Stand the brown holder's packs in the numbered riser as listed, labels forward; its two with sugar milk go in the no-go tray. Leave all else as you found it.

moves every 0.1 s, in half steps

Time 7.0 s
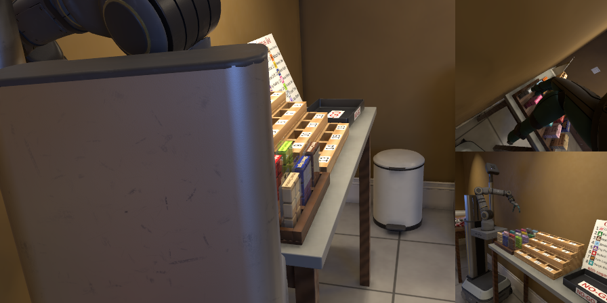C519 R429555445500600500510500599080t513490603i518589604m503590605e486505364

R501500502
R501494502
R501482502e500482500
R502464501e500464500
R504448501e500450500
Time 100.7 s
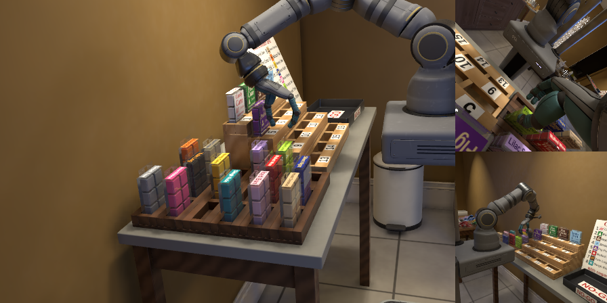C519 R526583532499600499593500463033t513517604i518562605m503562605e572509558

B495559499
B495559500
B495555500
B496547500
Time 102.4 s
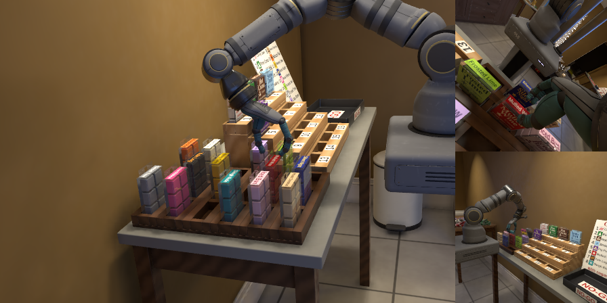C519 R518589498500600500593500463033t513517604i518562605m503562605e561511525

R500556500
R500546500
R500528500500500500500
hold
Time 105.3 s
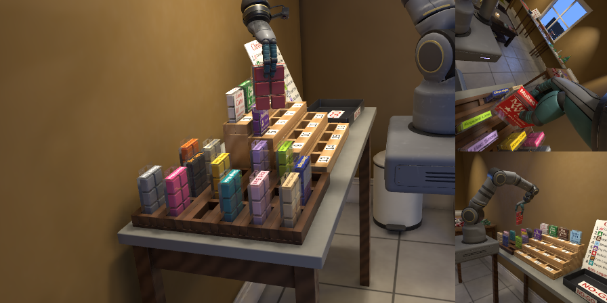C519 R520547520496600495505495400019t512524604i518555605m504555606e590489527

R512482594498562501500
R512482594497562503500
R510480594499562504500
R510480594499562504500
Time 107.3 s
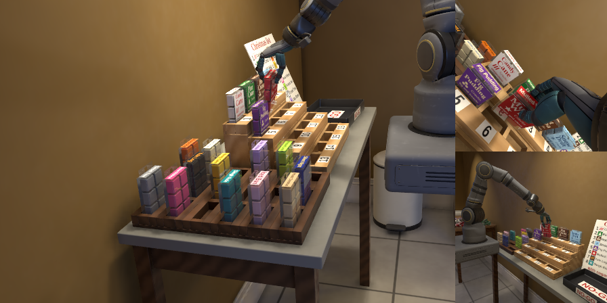C519 R526565578490599514406486532019t513524604i518555605m504555605e603482518

R498534499501512498500
hold
R499502498
hold
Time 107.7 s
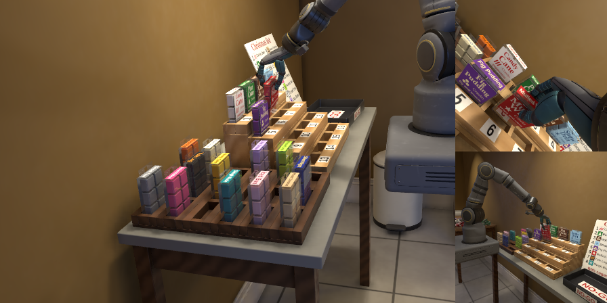C519 R525568578492599514407487536019t513524604i518555605m504555605e602483520

hold
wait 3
R499502502
hold
hold
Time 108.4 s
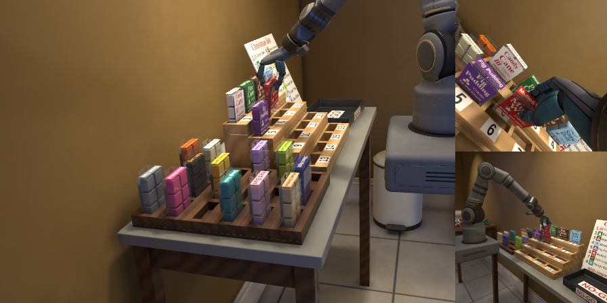C519 R526568578492599514407487535019t513524604i518555605m504555605e602483520

R498498499
Rm500496499
hold
R501508502498500501500
R505522503493498504500
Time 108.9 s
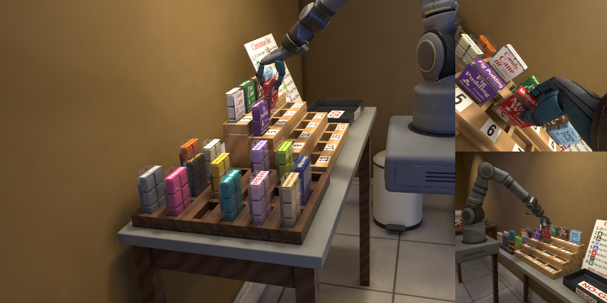C519 R525568578492599514407487535019t513524604i518555605m504556605e602483520

R508526502491498504500
R509518498
R503510495498498501500
R500508494
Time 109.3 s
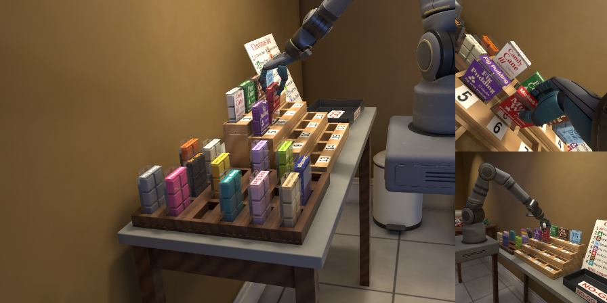C519 R527572578490599510407487535019t513524604i518555605m504556605e604484524

R494510500496500499500
R489516510491500494500
R488522515486500490500
R489526518482500489500
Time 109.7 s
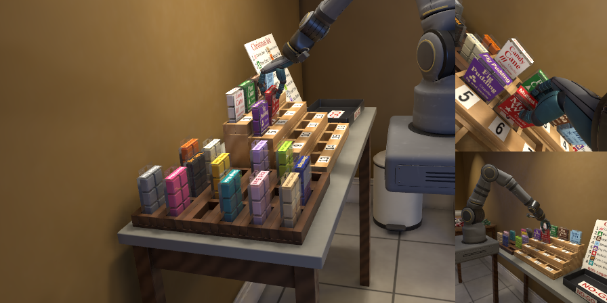C519 R525575579492600505407491535019t513524604i518555605m504556605e601485526

R492524516484500490500
R495520511490500491500
R497514505493500494500
hold
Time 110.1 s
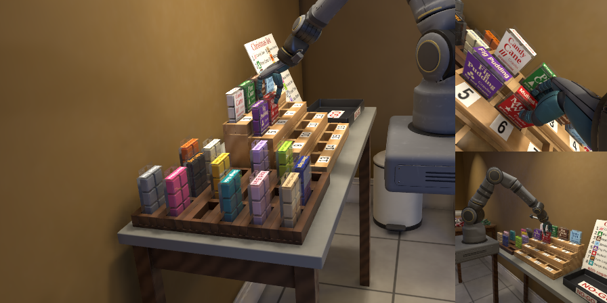C519 R524579581498600497406499535019t513524604i518555605m504556605e596488530

R499502502
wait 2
Rt500506499i499496499m500497500
R499498502t499500500i500499500m500499500
Rt500499500i500501500m500501500
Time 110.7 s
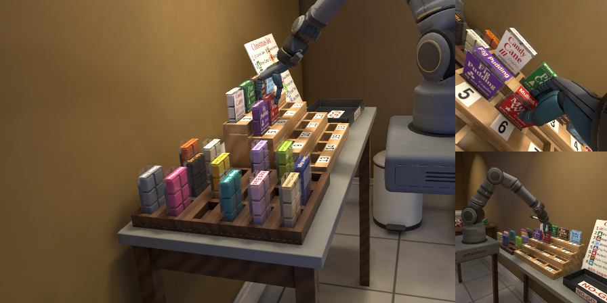C519 R524579581498600497406500535020t513523605i518556605m504556606e596488530

Rt500499500i500502500m500502500
R498496499t500499500i500503500m500503500
R498492499t500498500i500503500m500503500
R500476500t500494500i500505500m500505500
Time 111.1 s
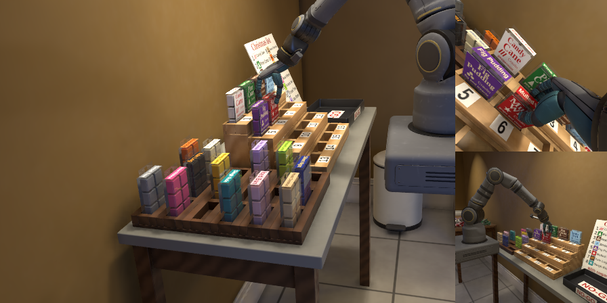C519 R524579581498600497406500535025t513521605i518559605m504559606e596488530

R500456500t500495500i500503500
R500432500
R497418497
R487424480500502500500
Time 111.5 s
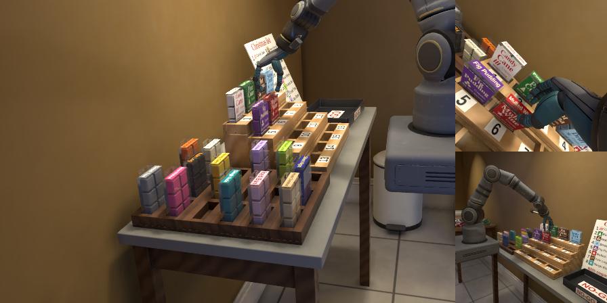C519 R524568581498600497406499535033t513517605i518562605m504563606e597485524

R472438457
R454454432
R440464414
R433472403
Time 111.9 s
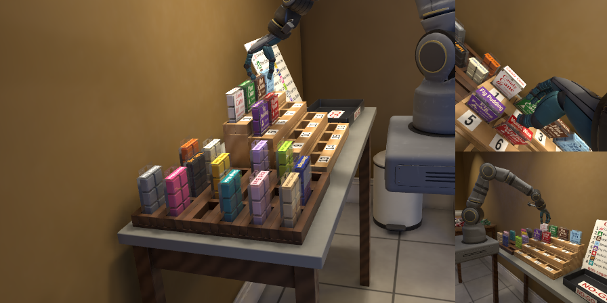C519 R517558570498600497407499536033t513516605i518562605m504563606e597482516

R430476399502500499500
R430486397
R433494393
R433504393
